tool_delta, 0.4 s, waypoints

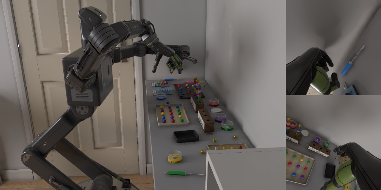R 95 383 1399, 0 100 0, 99 0 -15, 96, tips 15 -12 123, 21 106 124, 4 106 125, -13 107 122, -28 104 102. L 164 603 2136, -54 84 0, -2 -1 -100, 8, tips 17 -31 106, 18 -64 108, 6 -43 74, -10 -40 66, -21 -39 59. Base. Camera 660, -1 34 94, 100 4 0

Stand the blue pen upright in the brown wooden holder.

R499500500500500500500 L501496502499499498501t500500500i500500500m500500501l500500500 B500500500
